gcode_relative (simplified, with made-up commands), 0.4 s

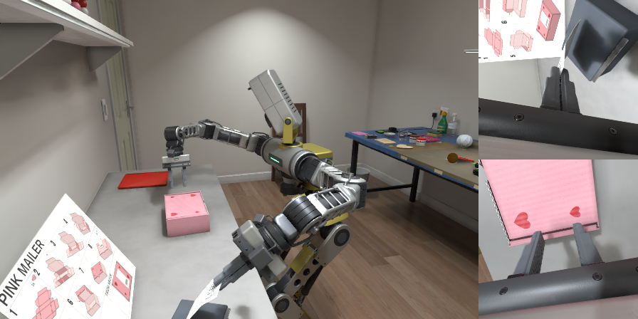R 506 -102 913, 3 24 -97, 99 -13 0, 40. L 568 617 974, 81 -11 -58, -52 34 -78, 0. Base. Camera 728 1129 1390, -36 -89 -29, -93 38 -2

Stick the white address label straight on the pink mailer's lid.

T2 G91 G1 X-8.3 Y-69.5 Z-0.4 A0.0 B0.1 C2.8 S0.0
